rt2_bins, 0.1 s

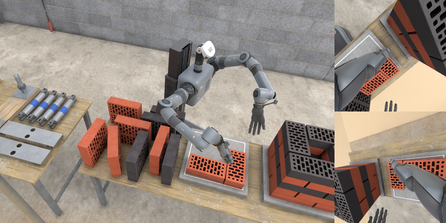R 558 -444 381, 54 81 -23, 12 -34 -93, 27, tips 58 103 74, 33 140 100, 6 153 101, -22 144 97. L 617 -229 374, 36 -89 -29, 0 -32 95, 28, tips 58 -103 74, 33 -143 97, 6 -153 101, -22 -144 97. Base. Camera 635 -1321 1455, -37 59 -72, 82 57 5

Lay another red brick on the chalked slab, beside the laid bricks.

0 123 130 130 128 129 131 187 128 128 128 128 128 128 128 128 128 128 128 128 126 125 130 130 124 122 180 128 128 128 128 128 128 128 128 128 128 128 128 128 128 128
